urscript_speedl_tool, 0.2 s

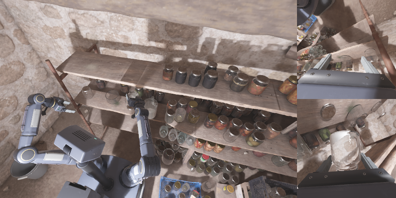R -113 785 713, -33 28 90, -88 -44 -19, 88. L -576 822 640, 44 82 37, -65 0 76, 95. Camera 995, 0 75 66, 100 0 0

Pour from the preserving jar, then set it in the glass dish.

speedl(in_tool([-0.010, 0.064, 0.066, -0.16, 0.00, -0.58]), a=5) # right
rq_move(75) # right
speedl(in_tool([0.000, 0.000, 0.000, 0.00, 0.00, 0.00]), a=5) # left
rq_move(34) # left
